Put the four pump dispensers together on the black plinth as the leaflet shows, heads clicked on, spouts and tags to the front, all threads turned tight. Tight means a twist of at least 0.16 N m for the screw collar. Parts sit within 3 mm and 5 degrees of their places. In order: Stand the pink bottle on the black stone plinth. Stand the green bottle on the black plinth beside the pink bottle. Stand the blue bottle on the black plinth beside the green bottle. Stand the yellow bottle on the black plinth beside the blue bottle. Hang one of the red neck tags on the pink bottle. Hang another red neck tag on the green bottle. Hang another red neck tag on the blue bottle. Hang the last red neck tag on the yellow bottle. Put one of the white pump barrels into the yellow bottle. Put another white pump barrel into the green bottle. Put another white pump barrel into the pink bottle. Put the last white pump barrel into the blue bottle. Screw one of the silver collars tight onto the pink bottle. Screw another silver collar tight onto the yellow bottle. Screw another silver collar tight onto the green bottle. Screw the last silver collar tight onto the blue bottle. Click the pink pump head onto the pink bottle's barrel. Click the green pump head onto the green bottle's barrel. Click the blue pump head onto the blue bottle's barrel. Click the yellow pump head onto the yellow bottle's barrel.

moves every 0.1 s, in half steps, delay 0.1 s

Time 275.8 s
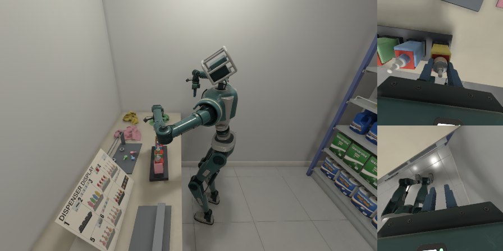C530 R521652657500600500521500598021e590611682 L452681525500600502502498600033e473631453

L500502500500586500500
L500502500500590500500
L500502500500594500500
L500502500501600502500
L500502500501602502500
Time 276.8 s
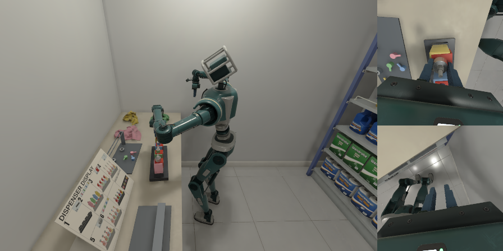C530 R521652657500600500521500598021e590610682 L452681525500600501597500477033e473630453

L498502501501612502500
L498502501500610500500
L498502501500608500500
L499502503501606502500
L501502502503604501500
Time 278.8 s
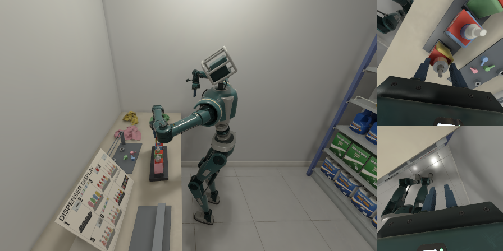C530 R521652657500600500521500598021e590611682 L452681525499600502416500445048e473629453

hold
L497472499500498500500
L493442497501492502500
L476422489500466504500
L458418479500438507504
L448426474504422510500e503468493
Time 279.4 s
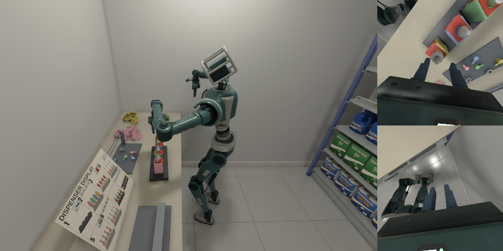C530 R521652657500600500521500598021e590611682 L448669523497600502427499432048e473626452

L444440472505418511500
L442454468505420511500
L439466468506422510500
L438476466508420509500
L439484468509420511500
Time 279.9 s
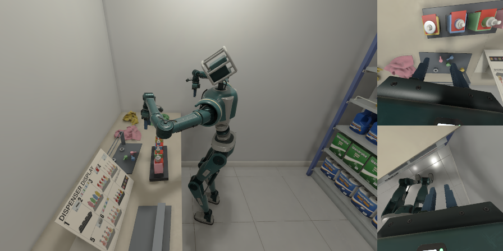C530 R521652657500600500521500598021e590611682 L433656515488599502491501400052e474621451

L440492469510422512500
L440498469512422511500
L442500468515422512500
L442500468516422514500
L442500468517422513500
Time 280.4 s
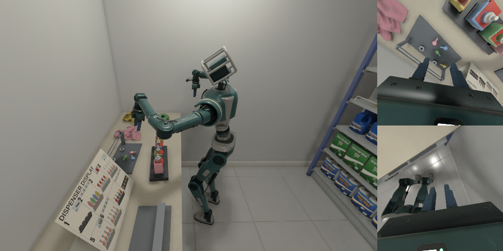C530 R521652657500600500521500598021e590611682 L417654507478598501559514420052e474621450

L443504470519422511500
L447512472519424511500
L448522474522424512500e500504500
L451530475523424514500e502508499
L456540476525424513500e502514499
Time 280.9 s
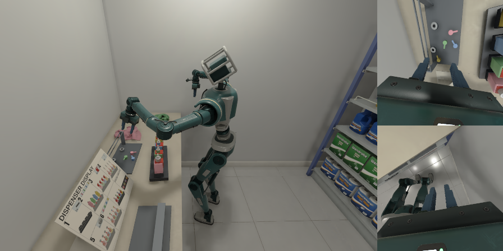C530 R521652657500600500521500598021e590611682 L403657499469595500593531482052e474622451

L464548480526426512500e506514494
L469554484527426513500
L474558486527426513500
L478562488532426513500
L479564490532426513500
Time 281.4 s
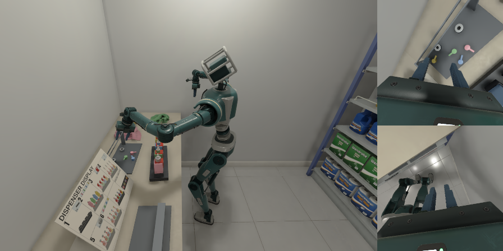C530 R521652657500600500521500598021e590611682 L394671494460592499578535552052e475627450

L478568488534428512500
L476572489535430513500
L475576487537428514500
L471582488537430514500
L468584487536436512500
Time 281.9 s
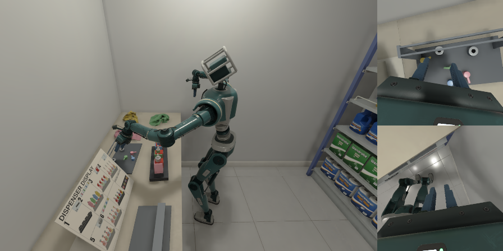C530 R521652657500600500521500598021e590611682 L387690491451587498524515596052e476634450

L471570492524456508500
L476550496512478504500
L486526500
hold
hold
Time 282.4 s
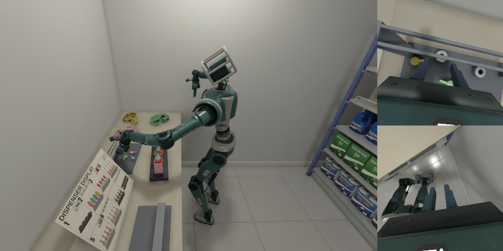C530 R521652657500600500521500598021e590611682 L381704489447585498496500600052e474641455

hold
hold
L488512503503500501500
L476526503504500502500
L473536503504500502500
L477538501
